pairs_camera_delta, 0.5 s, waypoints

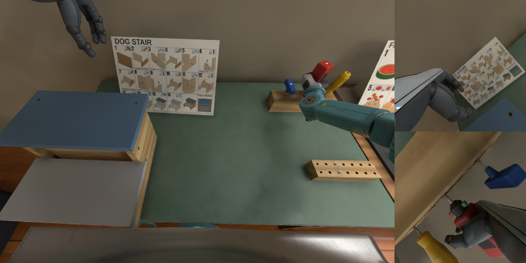R 520 -223 660, 89 -37 26, -45 -73 51, 0, tips 24 22 126, 20 40 105, 5 34 94. L -232 -199 363, 0 55 83, -2 83 -55, 40, tips 15 -19 124, 21 -74 125, 4 -75 125. Base. Camera 1372, 0 -56 -83

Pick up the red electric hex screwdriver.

R: position x=+1 y=-20 z=-25 rotation rx=+0.5 ry=+0.1 rz=+0.3 grip=-1 thumb thumb_x=+4 thumb_y=+6 thumb_z=-1 index index_x=-1 index_y=-9 index_z=-7 middle middle_x=+0 middle_y=-8 middle_z=-17 | L: position x=+0 y=+0 z=+1 thumb thumb_x=+0 thumb_y=+0 thumb_z=+0 index index_x=+0 index_y=+0 index_z=+0 middle middle_x=+0 middle_y=+0 middle_z=+0 | base forward=+0 left=+0 turn_left=+0.0
